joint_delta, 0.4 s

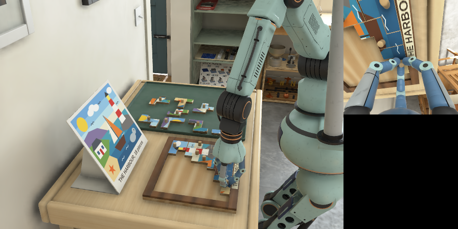R joints -65 35 110 -14 33 -69, 185 432 37, 2 -1 -100, -83 56 -2, 8, tips 0 -10 147, 11 7 147, -11 7 147. Torso joints 291. Base. Camera 8 1284 729, 33 -81 -48, -93 -38 -1

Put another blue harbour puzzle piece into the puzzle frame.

R500500500500500500517t500490500i507503500m493504500 B500500500
